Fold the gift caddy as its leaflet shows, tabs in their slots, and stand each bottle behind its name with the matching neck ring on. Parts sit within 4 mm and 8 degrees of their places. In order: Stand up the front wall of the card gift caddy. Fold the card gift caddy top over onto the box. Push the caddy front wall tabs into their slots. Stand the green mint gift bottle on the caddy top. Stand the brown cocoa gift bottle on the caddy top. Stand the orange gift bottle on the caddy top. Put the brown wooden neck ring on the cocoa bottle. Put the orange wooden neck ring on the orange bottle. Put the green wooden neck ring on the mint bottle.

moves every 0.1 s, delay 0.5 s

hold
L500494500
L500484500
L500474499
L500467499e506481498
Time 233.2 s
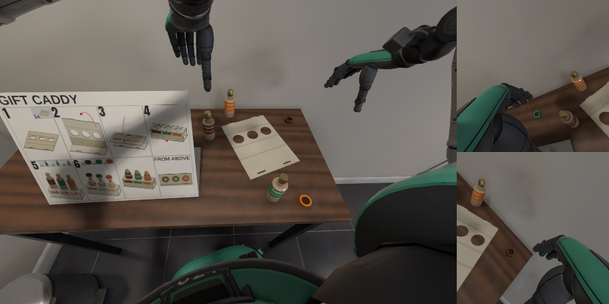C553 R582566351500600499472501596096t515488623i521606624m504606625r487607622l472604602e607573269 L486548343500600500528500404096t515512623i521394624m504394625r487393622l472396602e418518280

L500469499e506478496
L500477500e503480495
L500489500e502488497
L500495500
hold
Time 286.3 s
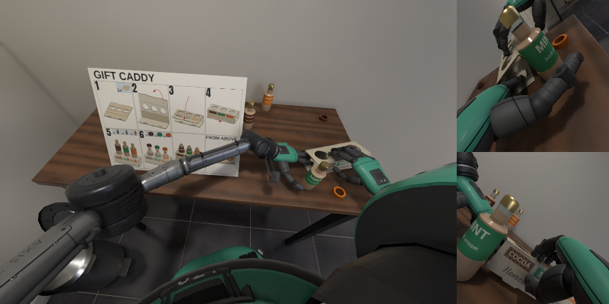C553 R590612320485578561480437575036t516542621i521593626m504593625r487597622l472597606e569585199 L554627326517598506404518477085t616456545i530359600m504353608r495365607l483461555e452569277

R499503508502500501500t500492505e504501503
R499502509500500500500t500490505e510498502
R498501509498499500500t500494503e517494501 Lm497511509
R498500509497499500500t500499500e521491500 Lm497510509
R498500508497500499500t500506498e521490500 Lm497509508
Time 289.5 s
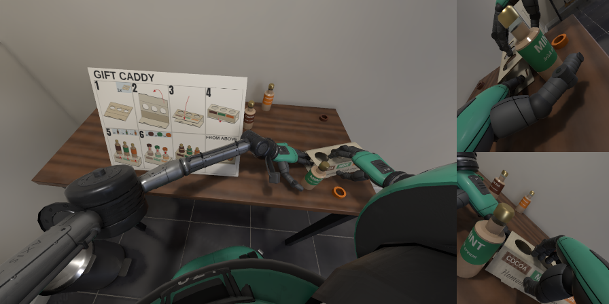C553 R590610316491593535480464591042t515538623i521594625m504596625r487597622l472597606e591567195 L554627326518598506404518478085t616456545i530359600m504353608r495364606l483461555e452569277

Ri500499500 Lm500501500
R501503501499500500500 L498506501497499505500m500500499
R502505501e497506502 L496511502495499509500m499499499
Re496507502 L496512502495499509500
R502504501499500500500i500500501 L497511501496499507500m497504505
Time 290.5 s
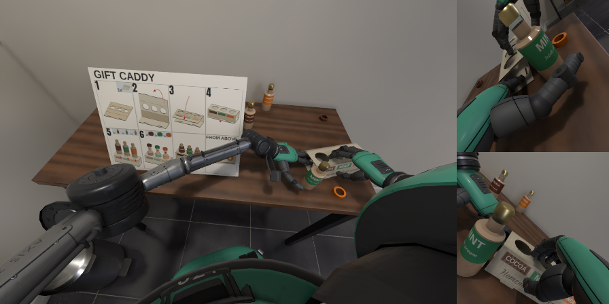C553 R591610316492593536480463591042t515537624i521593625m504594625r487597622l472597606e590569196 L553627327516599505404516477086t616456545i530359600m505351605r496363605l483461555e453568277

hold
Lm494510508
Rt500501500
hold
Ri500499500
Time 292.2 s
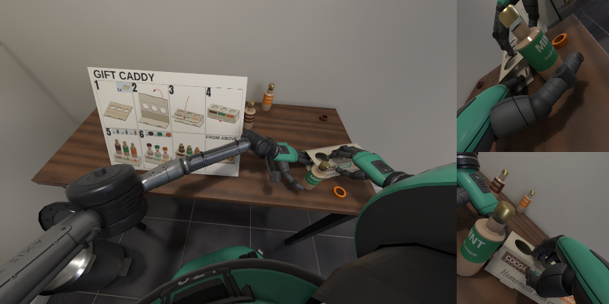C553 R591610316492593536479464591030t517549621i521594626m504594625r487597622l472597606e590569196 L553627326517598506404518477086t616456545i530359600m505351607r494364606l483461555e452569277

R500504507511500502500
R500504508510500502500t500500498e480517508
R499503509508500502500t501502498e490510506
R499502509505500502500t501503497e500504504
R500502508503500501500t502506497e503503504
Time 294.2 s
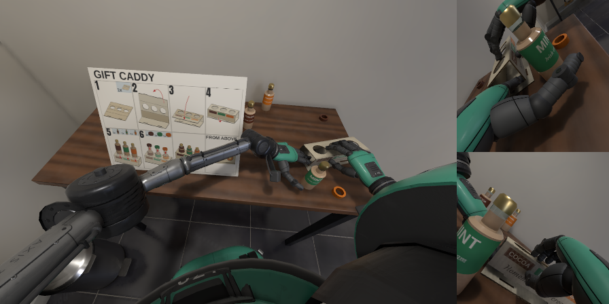C553 R589611325486578561482438576030t518548622i521593625m504593625r487597622l472597606e583578199 L553627327517598505404517477086t616456545i530359600m505351608r494364606l483461555e452569277

R500503503497500500500
R500502503490500498500
R500502503486500497500
R500504504488500498500t499503498
R500506504492500499500t498504497
R500505503493500498500t496504497i500498500
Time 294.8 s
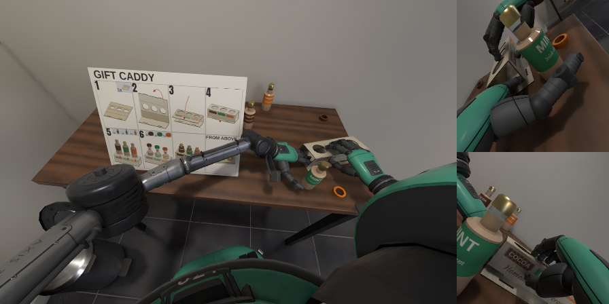C553 R589611325487579560482439577031t518547622i521593625m504593625r487597622l472597606e584577199 L553627327517598505404517477086t616456545i530359600m505351608r494364606l483461555e452569277

R501505503493500498500t497505497m500496501
R501506503t499506497m501495501
R501507504t502506497
R500507504
R500507504
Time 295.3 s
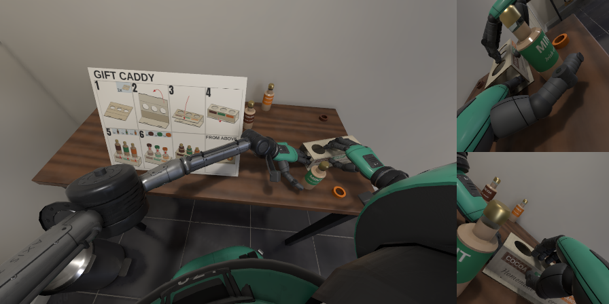C553 R589610325489588547480452585031t517548620i521594625m504595624r487597622l472597606e598566201 L553627327517598506404517477086t616456545i530359600m504351608r494364606l483461555e452569277

R500507504
R500507504498499501500
R500507504
R500506504t503499502
R500507504499500500500t505500502
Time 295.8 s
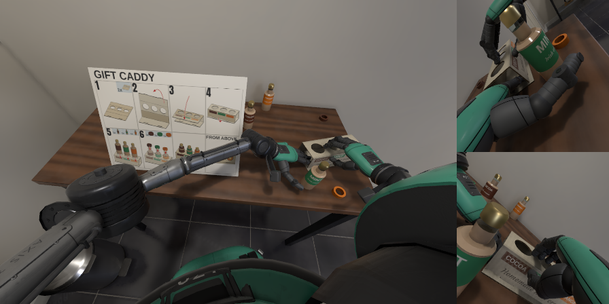C553 R589610326491589544480455587030t515551619i521595625m504597624r487597622l472597606e600566202 L554627327517598505404517477086t616456545i530359600m504351608r494364606l483461555e452569277

R500507503501500500500t507501501 Li501499499
R500507502501500501500t506503498
R500506502501499501500t504502498
R500506502501499501500t501500499 Li502499499
R500506502501500501500
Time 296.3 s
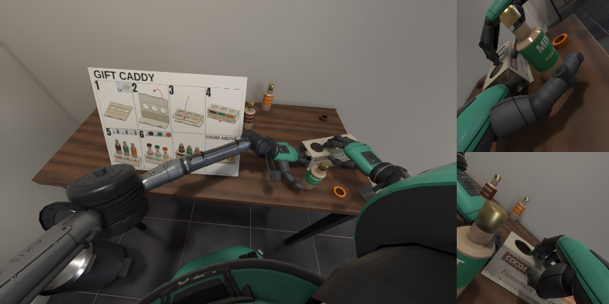C553 R589610327490589544480454587030t516550620i521595625m504597625r487597622l472597606e600566203 L553627327517598505404517477086t616456545i530359600m504351608r494364606l483461555e452569277

hold
R501506502500500500500 Li502499498
hold
hold
hold
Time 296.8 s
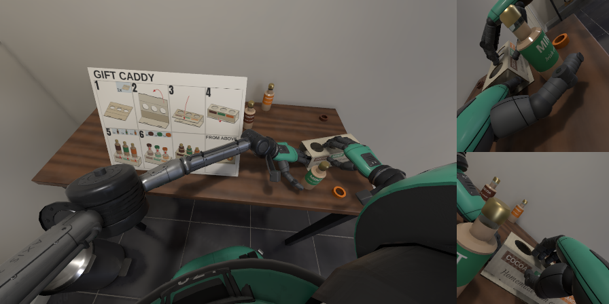C553 R589611327489587549480450584032t520549620i521595625m504597625r487597622l472597606e600566202 L553627327517598505404517477086t616456545i530359600m505351608r494364606l483461555e452569277

hold
R501507502500500500500 Li502498497
R501507501501500501500
R501507500502500501500
R501507500502500501500 Li502498497
R501507501503500501500
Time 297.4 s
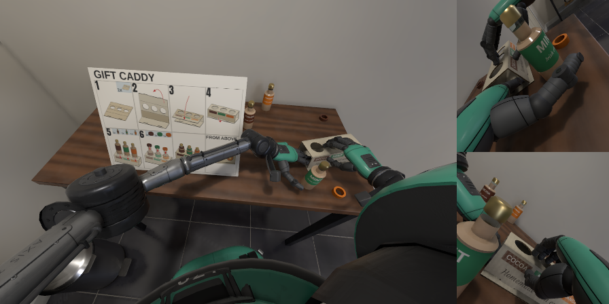C553 R589611327489586550481449584032t520549620i521595625m504597625r487597622l472597606e599566202 L553627327517598505404517477085t616456545i530360601m505351608r494364606l483461555e452569277

R501507502503499501500
R501507502502499501500t497501501 Li502498497
R501506502502500501500t495504499
R501506502503500501500t493507497
R501507502503500500500t494510494 Li502498497
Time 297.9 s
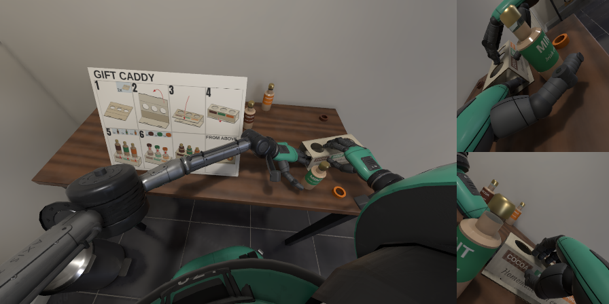C553 R589611326488584553481445582032t520549620i521595624m504597625r487597622l472597606e595569200 L553627327517598505404517477085t616456545i531361602m505351608r494364606l483461555e452569277

Rt494509494
Rt497508495
Rt501507496 Li502498497
Li502498498
hold
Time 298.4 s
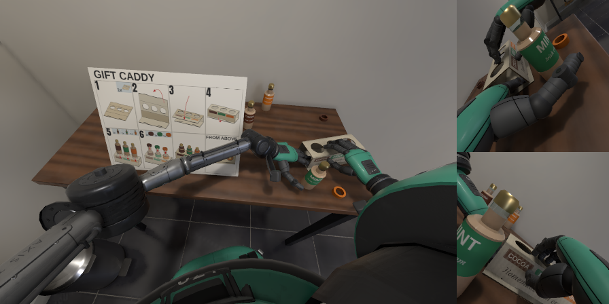C553 R589612326486580559482440578032t517549620i521595624m504596625r487597622l472597606e587576199 L554627327517598505404517477085t616456545i532361602m505351608r494364606l483461555e452569277

hold
L497511501492499506500
L497511500487499505500
L498511500489499505500
Li502499499
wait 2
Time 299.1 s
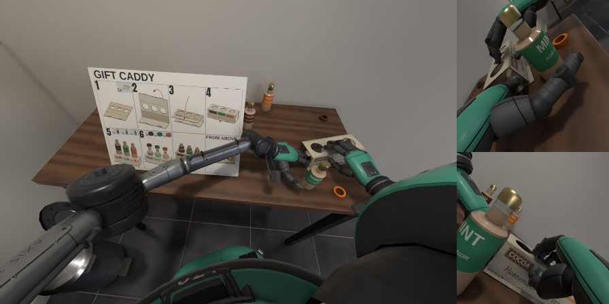C553 R589613326487579560482438577030t514552618i521596624m505597625r487597622l472597606e585578199 L553627327517598505404517477085t616456545i532361602m505351608r494364606l483461555e452569277

Li502497496
hold
Li502496495
Li502498497
Li501501501
Li501504505
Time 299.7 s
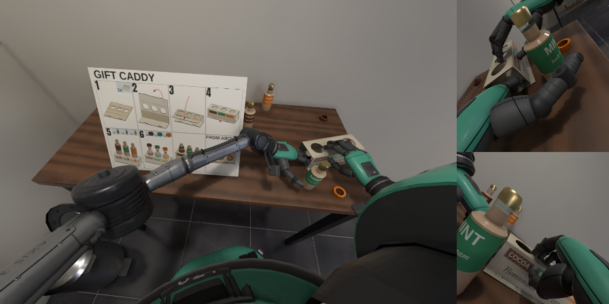C553 R589613326487579560482438577030t514552618i521596624m505597625r487597622l472597606e584578199 L554626326518598497405517475086t616456545i533360601m505351608r494363606l483461555e454569277

Li501504505
Li501504505
Li501504504
Li502502502
Li502500499
Li502498497
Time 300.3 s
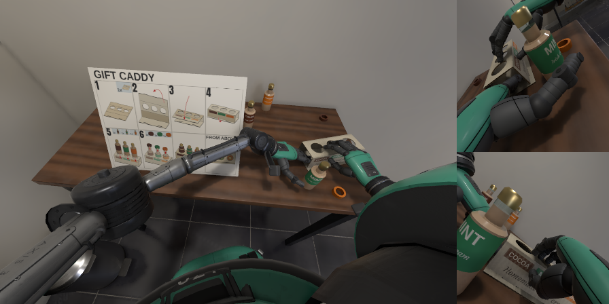C553 R589613326487579560482438577030t514552618i521596624m505597625r487597622l472597606e584578199 L554626326518598497405517475086t616456545i533358598m505351608r494363606l483461555e454569277

R501504503 L497511501i502495494
R502504501 L498506501497500505500
R502503499 L497500501498499504500
Rt505497503 L490494498i501496495
Rt509496503 L482490495498497504500i501496495m494504503r503505504
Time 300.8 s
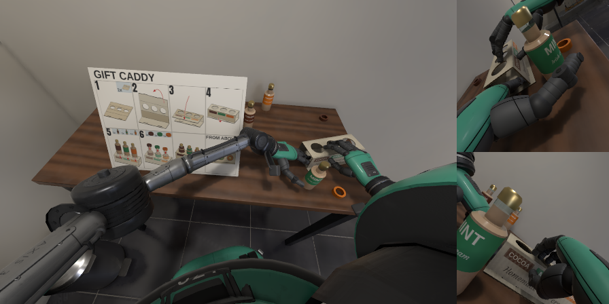C553 R589613326487579560482438576030t514552618i521596624m505597625r487597622l472597606e584578199 L554626326518598497405517475084t616456545i533362603m505352608r494364606l483461555e454569277

Rt511494503 L475486491498495503500i500497496m494500500r505501500
Rt509497501 L474480489499493502500i499501501m495503502r504502501e461490503
Rt499499501 L475473484500490501500m495502501
Rt494500501 L479470481500488501500i496502502
Rt492501500 L487479486500491500500i495500500
